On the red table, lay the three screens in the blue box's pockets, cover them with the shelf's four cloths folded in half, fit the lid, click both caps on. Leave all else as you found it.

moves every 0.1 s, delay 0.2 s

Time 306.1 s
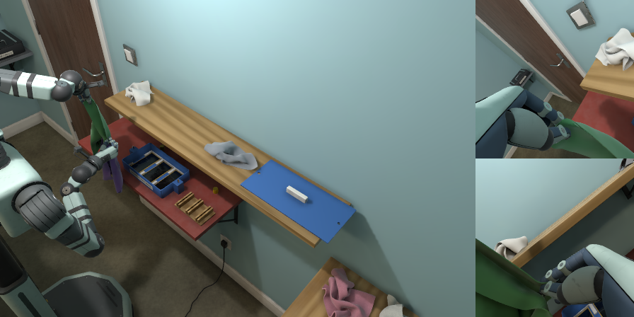C543 R372759548481501598598500519000t512535605i519541605m503540605r489539603e370801449 L357716558509598515545510411000t512468605i518458605m503462605r489461602e306661505

hold
hold
hold
hold
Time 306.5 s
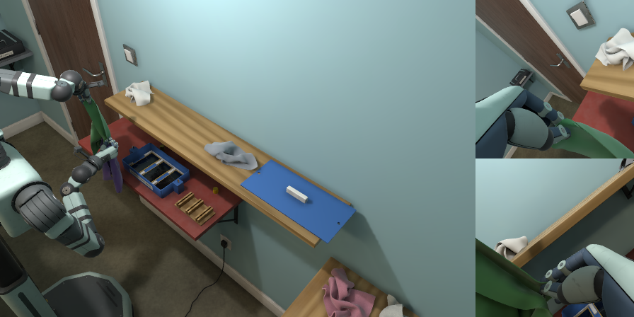C543 R372759548481501598598500519000t512536605i519542605m503540605r489539603e370801449 L357716558509598515545510411000t512468605i518458605m503462605r489461602e306661505

hold
hold
R500499498500498500500 L499499499500502500500
R503498497500495500500 L499500499500505500500
R505496496500492500500 L500500498501507499500e490497510
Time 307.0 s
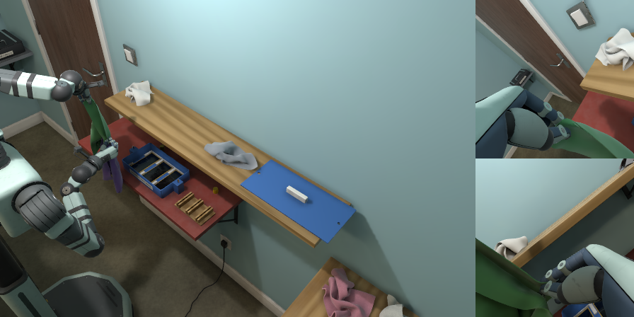C543 R372759548481501598598500519000t512536605i519542605m503540605r489539603e370801449 L357716558509598515545510411000t512468605i518458605m503462605r489461602e306661505

R507495494500489500500 L501500498501510499500
R508495493499488499500e551484478 L501501498500512500500e486497515
R508495493499487499500e554477476 L501501498500513500500
R508495494499487499500e556469475 L500502498500513500500e485498516
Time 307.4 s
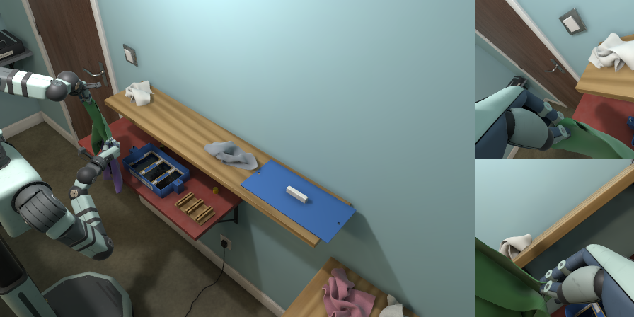C543 R374758547470501595595500530000t512536605i519542605m503540605r489539603e383798443 L358716558511598515536510407000t512468605i518458605m503462605r489461602e301659508

R509495493498487499500e554462476 L499502498500513499500
R508495493498486500500e545461478 L500501498500512499500
R508495494499486500500e537462480 L500501498500512500500e487500514
R508496494499487500500 L500501498500513500500
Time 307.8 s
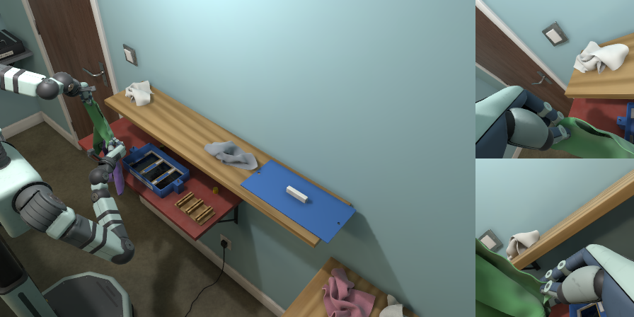C543 R378756544453504588588499547000t512536605i519542605m503541605r489539603e405786433 L359718557513598513517510402000t512468605i518458605m503462605r489461602e294658514

R508496494498487499500 L500502499500513500500
R507495494497487498500 L499502500500513500500
R507494494496489497500 L499502499500512499500e488502516
R506493494495492495500 L499502499499510499500e490504520
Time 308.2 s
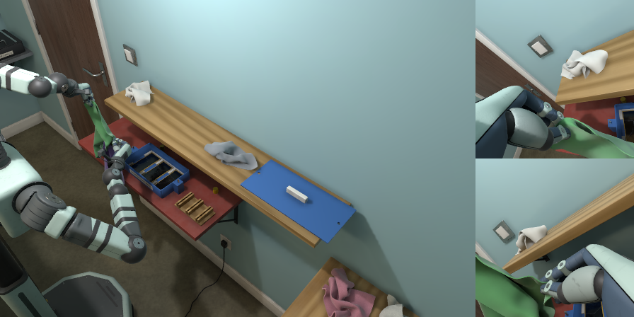C543 R381754541437506577577499563000t512536605i519542605m503541605r489539603e418771426 L360718557515598510498510401000t512468605i518458605m503462605r489461602e288658519

R506493494494495492500t505532481e514469497 L499503499499509499500
R505493494493496490500 L499504500500509499500e492506518
R505492493492497489500 L499504499500509498500e492507520
R505492493492497489500 L499504499499509498500e493507519
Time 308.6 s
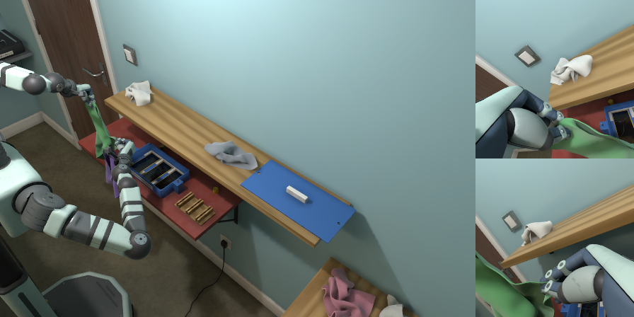C543 R384752539428516568569499573000t512537604i519542605m503541605r489539603e425759423 L360720556518598506482510402000t512468605i518458605m503462605r489461602e283659526

R504492493493497489500 L499503499500509499500e493508518
R505492494493497490500 L498504500500508499500
R505492494492497490500 L499504500499508499500e494509517
R505492494492497489500 L499504500499509499500e494510519
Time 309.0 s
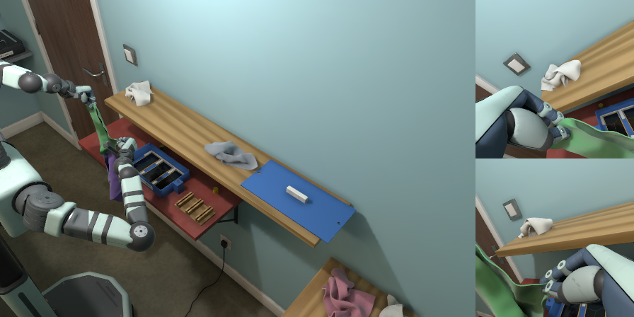C543 R387749535430535562565496576000t511538604i519541605m503541606r489539603e428748423 L360722556520598504469510406000t512468605i518458605m503461605r489461602e279662534

R504493494492497489500 L499504500500509499500e494510518
R504493494493498490500 L499504500500508499500e494510516
R503492494493499489500 L498504499500507499500e494509513
R501491495493500489500 L498504500500506499500
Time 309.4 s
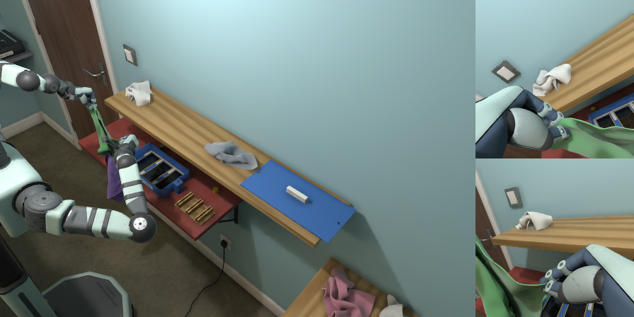C543 R390747533434552554561495579000t511538604i519542605m503541606r489539603e430740425 L361724556522598500457510410000t512468605i518458605m503461606r489461602e275666542

R500490497493501489500 L498504501500505499500
R499491498493502489500 L497504502501505499500
R498490499493502489500 L496504502501504499500
R498490499493503489500 L496504501500503499500
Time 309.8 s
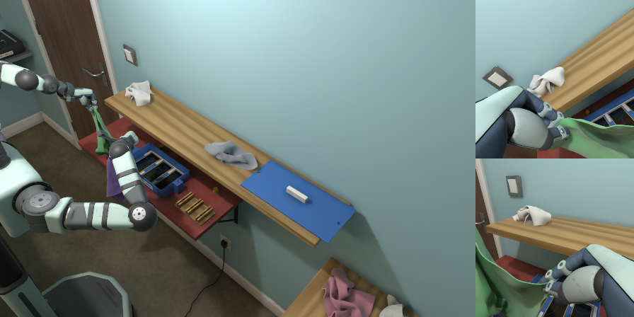C543 R391744531443567548560494580000t511539604i519542605m503541605r489539603e431731430 L361726556523597498449510415000t511468605i518458605m503461606r489461602e273670546

R498490499493503489500e495467517 L496504501500504499500
R498491498493503489500t506529482e493464514 L496504501501504500500e497509511
R498491498493503489500e491464513 L496504501501503500500e499510512
R498491498493503489500e488465513 L497504502501503499500e497510511
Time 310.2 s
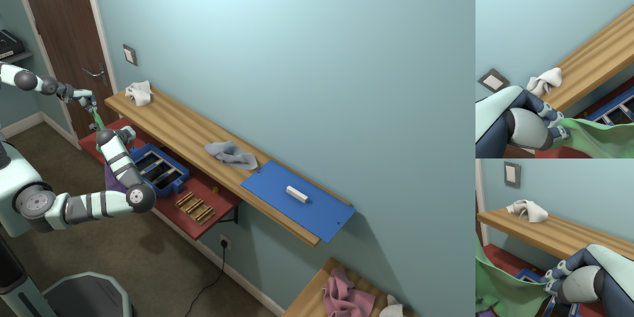C543 R391740530457580542562492578000t511539604i519542605m503541605r489539603e430719438 L359728557524597498444512418000t511468605i518458605m503461606r489461602e269672549

R498490498494503488500e486465513 L497504502501504499500e496509509
R498490498494503488500e484466512 L496504501501504499500
R498491498493503489500e482466511 L496503501501504499500
R498491498493503490500e481469511 L497503501501504500500
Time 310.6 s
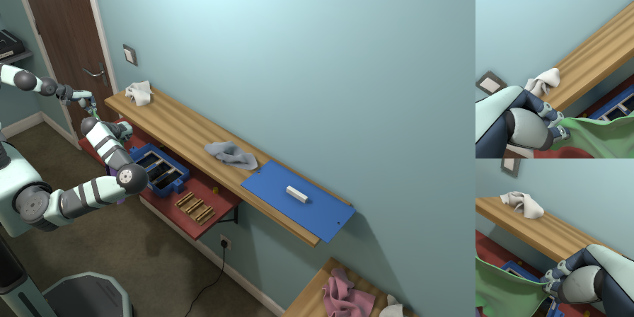C543 R391737530474590535564489576000t511539603i519542605m503541605r489539603e425703443 L358730558524597498440513421000t511468605i518458605m503461606r489461602e268676553

R498492499494503491500e482475510 L498504501500503500500
R499494499495502492500e484480508 L498503500500502500500
R500496499497501495500e489486504 L498501500
R500498498499501497500e494491501 L499500499501501500500
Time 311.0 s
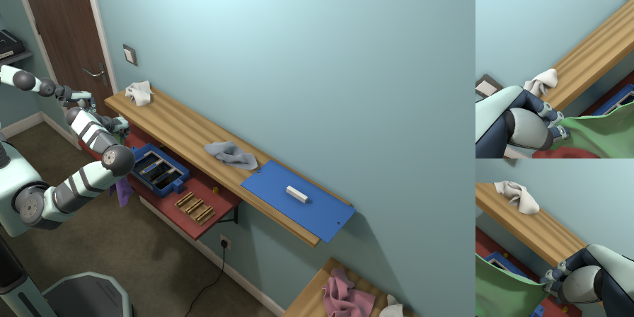C543 R391734529489596527565486574000t511540603i519542606m503541605r489539603e417690447 L357732559525597497436514425000t511468605i518458605m503461606r489461602e265679556

Rm502489494
hold
R499499499
hold
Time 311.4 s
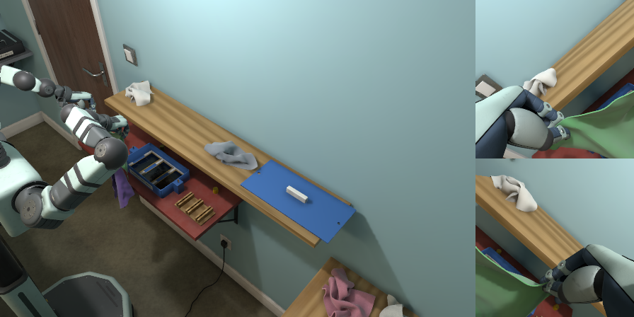C543 R391733529495597524566485574000t511540603i519542606m502541605r489539603e414685448 L357733559525597498434515426000t511468605i518458605m503461606r489461602e265679556

hold
hold
L500499498
hold
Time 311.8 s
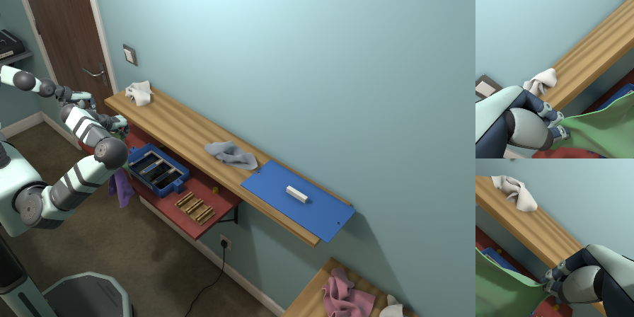C543 R391733529495597524566485574000t511540603i519542606m502541605r489539603e413685448 L357733560525597498435515426000t511468605i518458605m503461606r489461602e265679556

hold
hold
hold
hold
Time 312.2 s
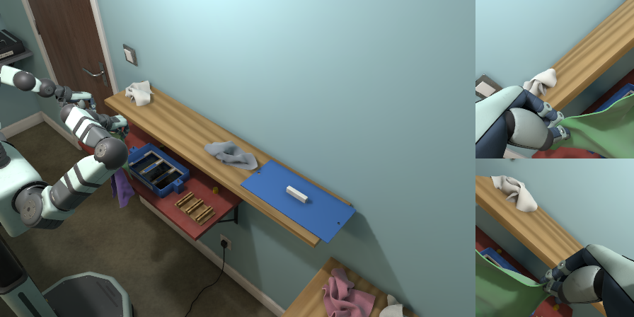C543 R391733529495597524566485574000t511540603i519542606m502541605r489539603e413685448 L357733559525597498435515426000t511468605i518458605m503461606r489461602e265679556

hold
hold
hold
hold
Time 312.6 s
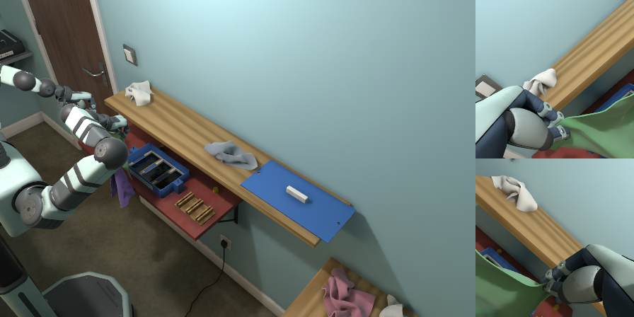C543 R391733529495597524566485574000t511540603i519542606m502541605r489539603e413685448 L357733559525597498435515426000t511468605i518458605m503461606r489461602e265679556

hold
hold
hold
hold
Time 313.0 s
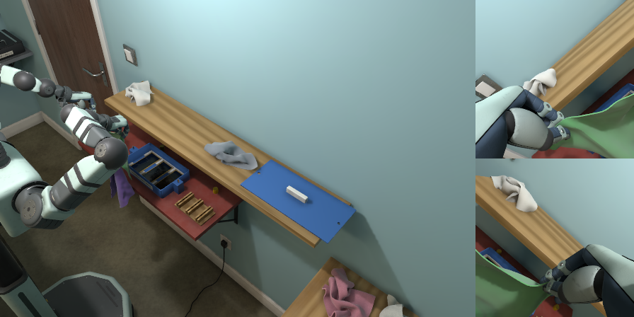C543 R391733529495597524566485574000t511540603i519542606m502541605r489539603e413685448 L357733559525597498435515426000t511468605i518458605m503461606r489461602e265679556

hold
R499498499 L499498499
R498497500e496495497 L498497500
R495493503500498500500e492490496 L495493503500501499500
R492489506501497500500e489487497 L491489506500502499500
R488484509501496499500e485483498 L488484510501503499500
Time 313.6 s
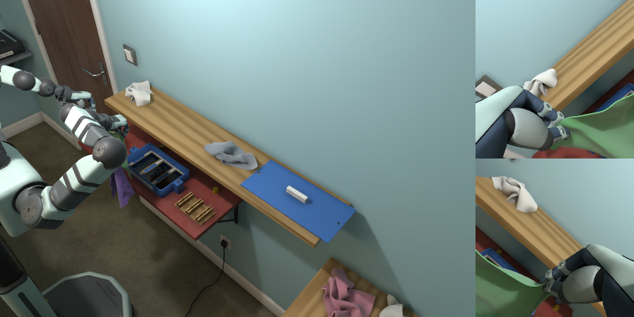C543 R391732529494597524565485574000t511540603i519542606m502541605r489539603e413684447 L357732560525597498434515426000t511468605i518458605m503461606r489461602e264679556

R486480511501495499500e481481499 L486480513501503499500e484512505
R485478513501495499500e479480499 L484478514501503500500e485515507
R485478514501495499500e481484502 L483478514501503500500
R486478514501495500500e486490506 L484478514501503499500
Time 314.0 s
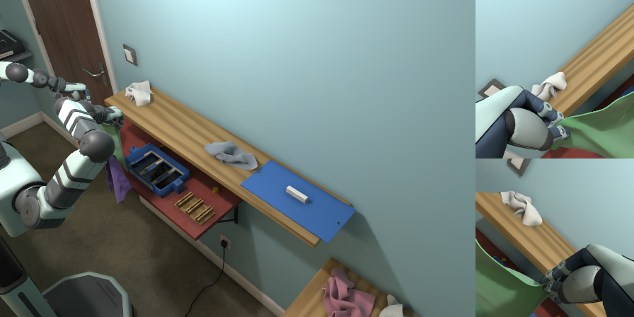C543 R386725534494597525560484578000t511540603i519542606m502541605r489539603e406677446 L351724565526596497432517429000t511468605i518458605m503461606r489461602e257683557

R486478513501494500500e488494508 L485478514501503499500
R485477512501494499500e488495508 L485478513501503500500
R485478512501495499500 L484478513501503500500
R485479513502495499500 L484478514501503499500
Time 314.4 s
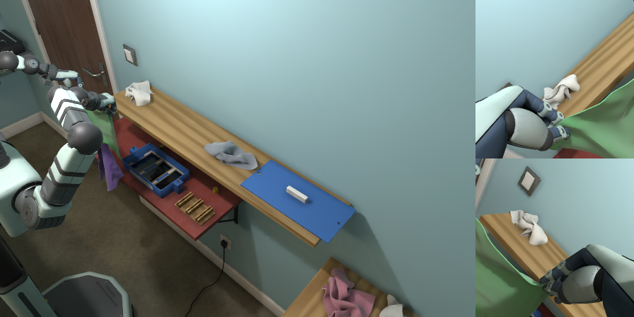C543 R379715541492596525553482583000t511540603i519542605m502541605r489539603e399671448 L344715572527596497429518432000t511468605i518458605m503461606r489461602e251688558

R486479514502495499500 L485479515501503499500
R488482516501495500500 L488482516501503499500
R490486517501495500500 L490486517
R493491519501496500500 L492491519501501500500
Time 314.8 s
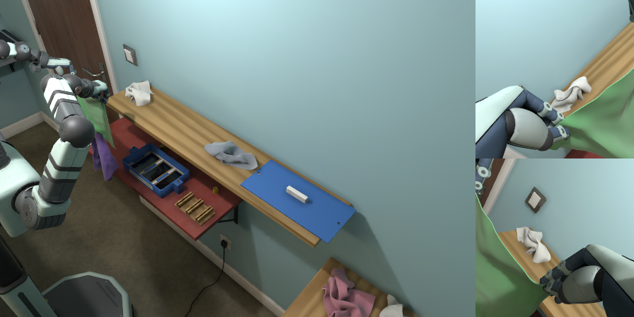C543 R373706548492596526546480586000t511540603i519542605m502541605r489539603e393669451 L338706579528596497426519436000t511468605i518458605m503461606r489461602e247690557

R494494520501497499500 L494493521502500500500
R494495521502497499500 L494494521502500499500
R494495522502497500500 L494495521
R494495521501497500500 L494495521501500499500
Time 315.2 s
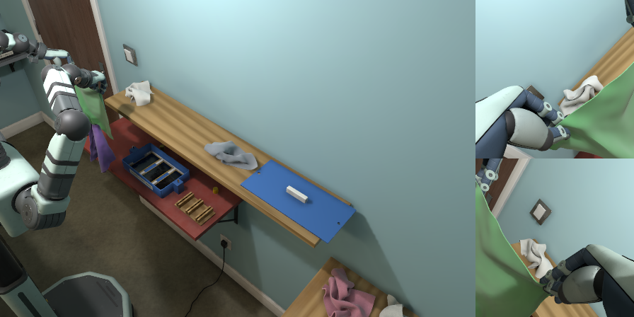C543 R369702557491596527541479589000t511540603i519542605m502541605r489539603e388668458 L334702588529596498425521437000t511468605i518458605m503461606r489461602e246690557

R494495520501497499500 L494495521
R495495520502497499500 L494495521501500499500
R495495521502496500500 L495495521
R495496521501496500500 L495495520501499499500
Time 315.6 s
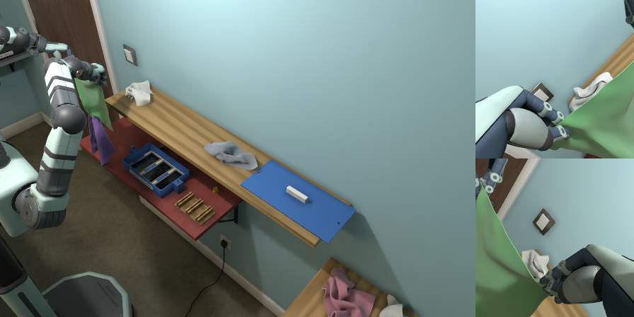C543 R366701567490596528537478590000t511540603i519541605m502541605r489539603e382670465 L331701598530595498425522438000t511468605i518458605m503461606r489461602e247690557

R495497520502497499500 L495496519
R495500516502498499500 L496500516501500499500
R497504511502498499500 L497504512502500499500
R499510505 L499510506
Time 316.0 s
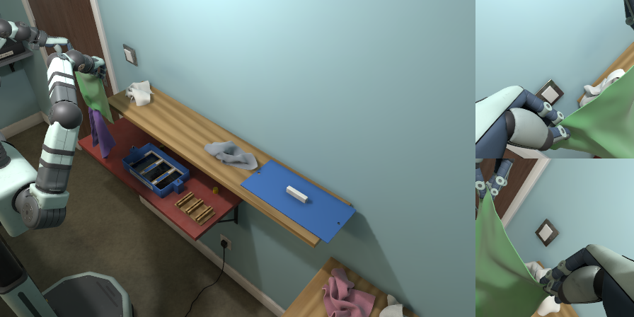C543 R364699577489595529532476591000t511540603i519541605m502541605r489539603e376672473 L329699608531595499426524437000t511468605i518458605m503461606r489461602e249689558

R502515500 L502514500501500499500
R503519497502500500500 L503518496501500498500
R503520495 L503520495
R503521494502500499500e517507500 L502521495501500499500
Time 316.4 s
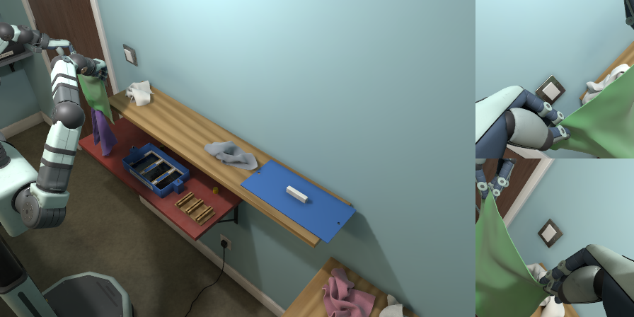C543 R364705580490595530531474591000t511540603i519541605m502541605r489539603e377675475 L329705611533595501426526438000t511468605i518458605m503461606r489461602e248693559

R503521495 L503521495501500499500
R505520494502500500500 L504519495501500498500
R506519493 L505518493501501498500
R508516491502499499500 L507516491502501499500
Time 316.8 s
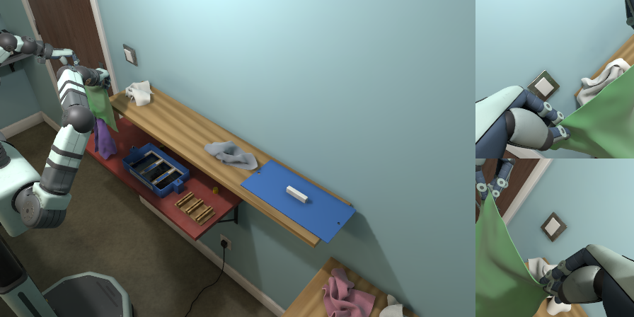C543 R365714579490594533531471591000t511540603i519541605m502541605r489539603e384677475 L331714609534594502427529438000t511468605i518458605m503461606r489461602e244700561

R509514489 L509514490502500499500
R511514488502500499500 L511513489501500498500
R511513489502500499500 L511513488501500498500
R511513489502500500500 L511513489502500498500
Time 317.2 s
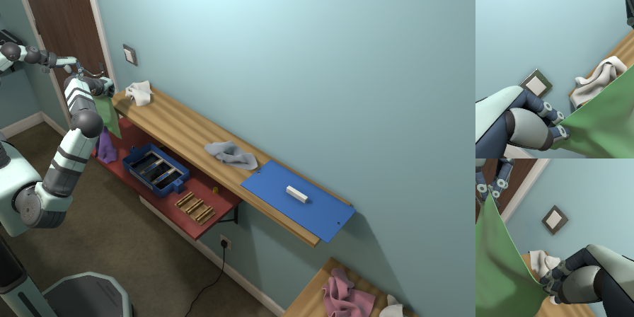C543 R369721575491593535530469590000t511540603i519541605m502541605r489539603e391679472 L334722606537593504427532439000t511468605i518458605m503461606r489461602e241705562

R511513488502500500500 L510513489502500498500
R511513488502500499500 L510512488501500498500
R511512488502500499500 L511512488501500498500
R511512488503500499500 L511512489502500498500
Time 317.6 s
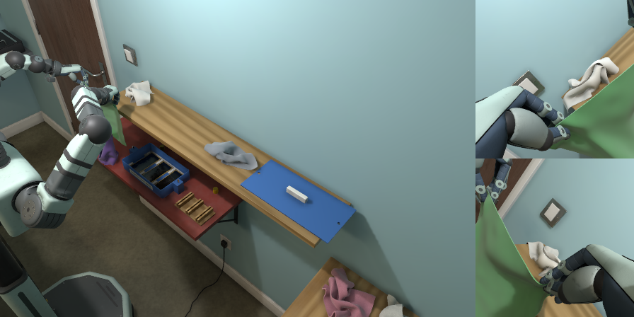C543 R374728571492592538530466589000t511540603i519541605m502541605r489539603e398681468 L339728602539592506428535440000t511468605i518458605m503461606r489461602e240708563

R511513488503500499500 L511512489502500498500
R511512489502500499500e515510493 L511511488502500498500
R512510489503500499500 L512510488502500498500
R512509488503501499500 L512509489502500497500
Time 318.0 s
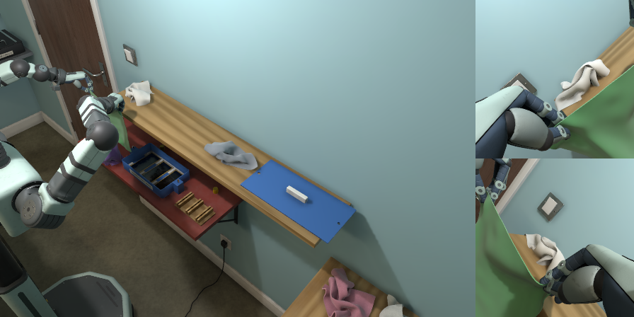C543 R379733567493591542530462587000t511540603i519541605m502541605r489539603e403683464 L344733598542590509429538441000t511468605i518458605m503461605r489461602e240710564

R512508488503502499500 L512508488502501497500
R512507488504502499500 L512507488503501497500
R512507488504502499500 L512506489503500497500
R512507489504502499500 L513506489502500497500
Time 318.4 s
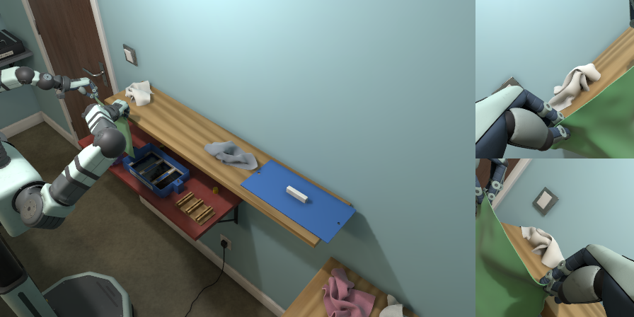C543 R385737563496589546531457585000t511540603i519541605m502541605r489539603e409686460 L350737594545588511431543442000t511468605i518458605m503461605r489461602e242710564

R513507489504502498500 L513507488502500497500
R513506489504502498500 L512507488503500497500
R511506489503502499500 L511506490503500497500
R509506490503501499500 L509505491502500497500
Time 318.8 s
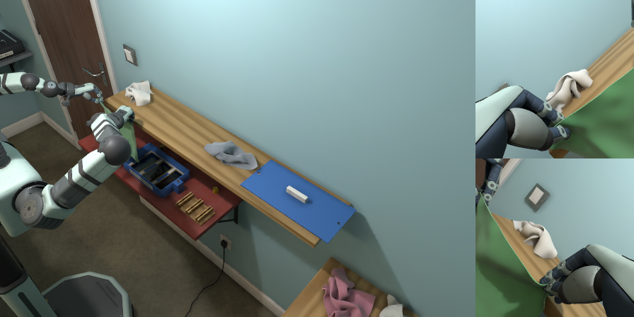C543 R390740559499586551532451581000t511540603i519541605m502541605r489539603e413689455 L355741590549586514433548444000t511468605i518458605m503461605r489461602e245709566

R507504493502501499500 L507503492502500498500
R504502495 L504502495
R502500497501501500500 L502500497
hold
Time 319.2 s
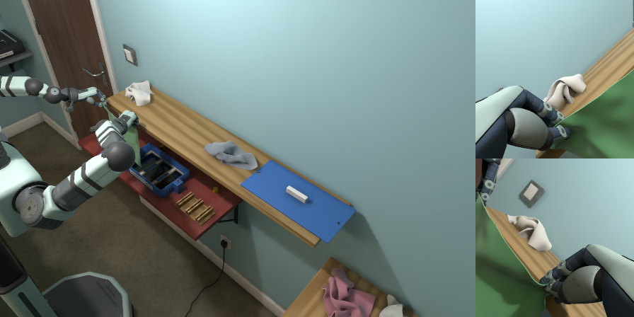C543 R394743556502584554533448579000t511540603i519541605m502541605r489539603e417691452 L359743587552584517434552445000t511468605i518458605m503461605r489461602e247709567

hold
hold
hold
hold
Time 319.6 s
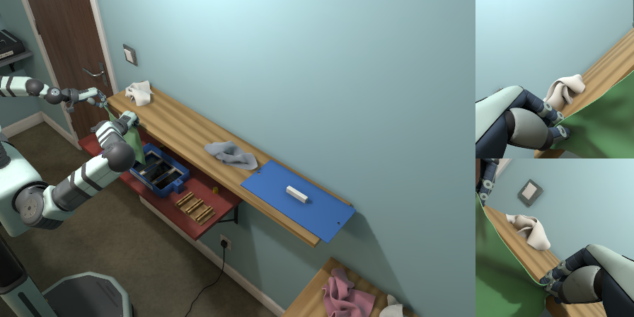C543 R395743556502584555534448578000t511540603i519541605m502541605r489539603e417692451 L360743587552584517434552445000t511468605i518458605m503461605r489461602e248708567

R500499498
hold
hold
R500499498
